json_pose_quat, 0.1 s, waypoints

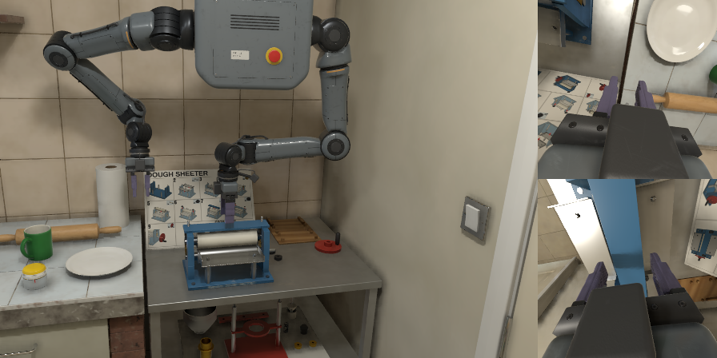R 34 61 192, 0 1 -100, 99 13 0, 72. L 141 349 235, -25 -3 -97, -13 99 0, 32. Base. Camera -1437 147 761, 95 -14 -29, -14 -99 4
{"right": {"position": [0.034, 0.061, 0.192], "rotation": [0.003, -0.660, -0.751, -0.001], "gripper": 0.072}, "left": {"position": [0.141, 0.349, 0.235], "rotation": [0.129, 0.062, -0.990, 0.008], "gripper": 0.032}, "base": [0.000, 0.000, 0.000]}

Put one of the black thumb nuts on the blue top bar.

{"right": {"position": [0.035, 0.062, 0.191], "rotation": [-0.002, -0.662, -0.750, 0.001]}, "left": {"rotation": [0.130, 0.062, -0.989, 0.006]}, "base": [-0.028, 0.021, 0.000]}
